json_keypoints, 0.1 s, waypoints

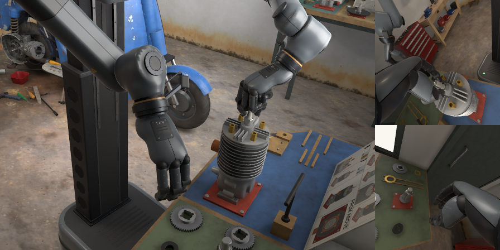R 557 -337 263, -1 0 -100, 94 -34 -1, 28, tips 17 24 124, 26 69 125, 6 69 125, -15 69 121. L 528 -12 277, -1 1 -100, 46 89 1, 8, tips 17 -28 123, 25 -63 125, 6 -44 69, -13 -40 61. Base. Camera 911 -750 755, -52 66 -55, 75 66 9
{"right": {"points": [558.3, -337.5, 382.8, 534.3, -329.0, 263.1, 579.6, -345.5, 262.6], "thumb": [16.8, 24.4, 123.8], "index": [25.5, 69.1, 125.1], "middle": [5.6, 69.0, 124.7], "ring": [-14.5, 68.7, 120.8]}, "left": {"points": [528.6, -13.2, 397.1, 534.4, 0.7, 277.2, 521.4, -24.6, 277.0], "thumb": [17.2, -28.5, 123.3], "index": [24.9, -62.8, 124.6], "middle": [5.6, -44.0, 69.0], "ring": [-13.2, -40.4, 60.6]}, "base": [0.0, 0.0, 0.000]}

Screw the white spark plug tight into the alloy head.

{"right": {"points": [558.7, -337.7, 382.6, 534.6, -329.5, 262.8, 579.8, -345.9, 262.3], "thumb": [16.7, 24.5, 123.8], "index": [25.2, 68.9, 124.3], "middle": [5.6, 68.9, 124.7], "ring": [-14.7, 68.9, 120.8]}, "left": {"points": [528.9, -10.9, 396.9, 527.8, 4.2, 276.9, 528.2, -26.5, 277.0], "thumb": [17.2, -27.3, 123.3], "index": [25.5, -64.4, 124.7], "middle": [5.6, -44.1, 73.2], "ring": [-13.3, -40.0, 64.9]}, "base": [0.0, 0.0, 0.001]}
